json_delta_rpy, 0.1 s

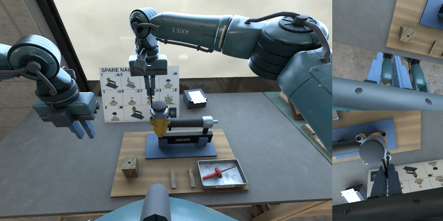R 527 28 307, -1 1 -100, -6 100 1, 4. L 365 201 288, 1 -1 -100, -1 -100 1, 19. Base. Head -3 42. Camera 112 -4 592, 74 -4 -67, -5 -100 0

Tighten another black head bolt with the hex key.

{"right": {"position": {"x": 0.0, "y": 0.4, "z": 0.0}, "rotation": {"roll": -0.3, "pitch": 0.1, "yaw": -11.6}, "grip": 0.00}}
